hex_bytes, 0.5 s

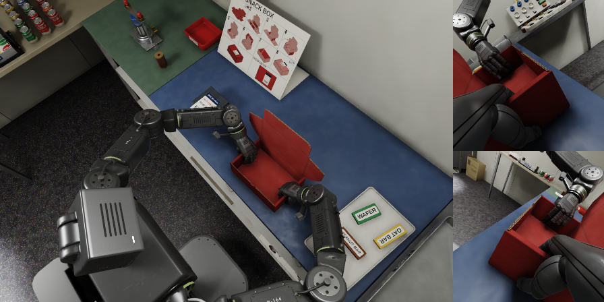R 80 1102 320, -16 98 -10, -65 -3 76, 5, tips 13 30 104, 18 48 106, 3 49 105, -10 49 102, -23 75 92. L -66 1108 491, -11 98 -14, -64 4 77, 5, tips 14 -30 104, 18 -48 106, 3 -48 104, -11 -48 102, -23 -52 92. Base. Camera 1979, -11 90 43, 99 12 0

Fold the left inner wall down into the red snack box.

800800800800800800CD27F775C81E80789D8117FF86A80A7FD87180B7FE83F7E8800800800800800800CC07FF8A58208057678167FC7888167FD79D8067FA7AE800800800800
